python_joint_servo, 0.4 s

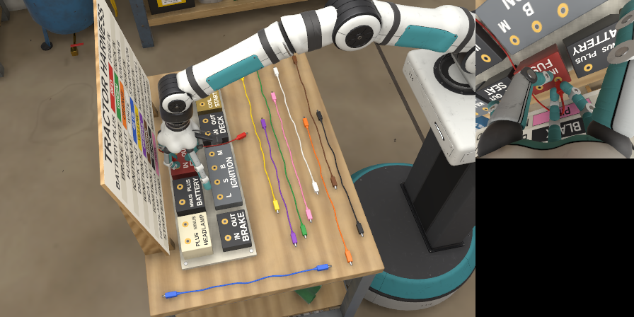R joints -1 61 52 1 61 -10, 801 14 95, 9 2 -100, 98 18 10, 20, tips 0 -18 147, 112 -36 129, 11 14 146, -11 15 147, -112 -37 130. Torso joints 745. Base. Camera 731 747 1171, -6 -55 -84, -98 18 -5
arm.servo_j([-0.012, 1.064, 0.909, 0.017, 1.071, -0.172])
arm.gripper.move(0.020)
arm.move_thumb(0.000, -0.018, 0.147)
arm.move_index(0.112, -0.036, 0.129)
arm.move_middle(0.011, 0.014, 0.146)
arm.move_ring(-0.011, 0.015, 0.147)
arm.move_little(-0.112, -0.037, 0.130)
torso.move(0.745)
base.move(0.000, 0.000, 0.000)

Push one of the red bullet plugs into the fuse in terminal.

arm.servo_j([-0.012, 1.067, 0.917, 0.017, 1.068, -0.174])
arm.gripper.move(0.005)
arm.move_middle(-0.007, 0.010, 0.138)
arm.move_ring(0.008, 0.009, 0.138)
arm.move_little(-0.113, -0.037, 0.128)
